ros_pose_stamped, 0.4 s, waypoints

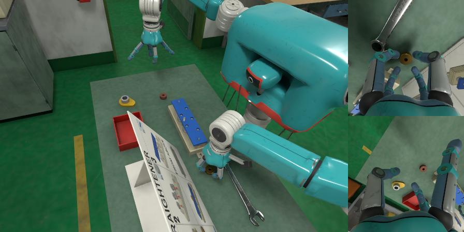R 357 -377 158, 0 -1 -100, 25 97 -1, 38, tips 0 -26 123, 92 0 112, 0 26 123, -96 0 109. L 421 112 38, -1 -1 -100, 34 94 -1, 41, tips 0 27 123, 27 0 123, 0 -27 123, -27 0 123. Base. Camera 724 286 640, -40 -53 -75, -83 56 5
right_pose: {position: {x: 0.3573, y: -0.3774, z: 0.1584}, orientation: {x: 0.125, y: 0.992, z: -0.005, w: 0.001}}
right_gripper: {position: 0.0384}
right_thumb: {thumb_x: 0.0000, thumb_y: -0.0257, thumb_z: 0.1226}
right_index: {index_x: 0.0921, index_y: 0.0000, index_z: 0.1121}
right_middle: {middle_x: 0.0000, middle_y: 0.0261, middle_z: 0.1231}
right_ring: {ring_x: -0.0960, ring_y: 0.0000, ring_z: 0.1087}
left_pose: {position: {x: 0.4207, y: 0.1123, z: 0.0378}, orientation: {x: -0.172, y: -0.985, z: 0.004, w: 0.003}}
left_gripper: {position: 0.0406}
left_thumb: {thumb_x: 0.0000, thumb_y: 0.0272, thumb_z: 0.1229}
left_index: {index_x: 0.0266, index_y: 0.0000, index_z: 0.1232}
left_middle: {middle_x: 0.0000, middle_y: -0.0268, middle_z: 0.1233}
left_ring: {ring_x: -0.0265, ring_y: 0.0000, ring_z: 0.1233}
base: {forward: 0.0000, left: 0.0000, turn_left: 0.000}

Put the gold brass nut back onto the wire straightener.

right_pose: {position: {x: 0.3570, y: -0.3774, z: 0.1585}, orientation: {x: 0.125, y: 0.992, z: -0.005, w: 0.001}}
right_gripper: {position: 0.0383}
right_thumb: {thumb_x: 0.0000, thumb_y: -0.0258, thumb_z: 0.1226}
right_index: {index_x: 0.0961, index_y: 0.0000, index_z: 0.1082}
right_middle: {middle_x: 0.0000, middle_y: 0.0264, middle_z: 0.1232}
right_ring: {ring_x: -0.0953, ring_y: 0.0000, ring_z: 0.1088}
left_pose: {position: {x: 0.4205, y: 0.1125, z: 0.0169}, orientation: {x: -0.172, y: -0.985, z: 0.004, w: 0.002}}
left_gripper: {position: 0.0267}
left_thumb: {thumb_x: 0.0000, thumb_y: 0.0203, thumb_z: 0.1229}
left_index: {index_x: 0.0185, index_y: 0.0000, index_z: 0.1233}
left_middle: {middle_x: 0.0000, middle_y: -0.0194, middle_z: 0.1234}
left_ring: {ring_x: -0.0184, ring_y: 0.0000, ring_z: 0.1234}
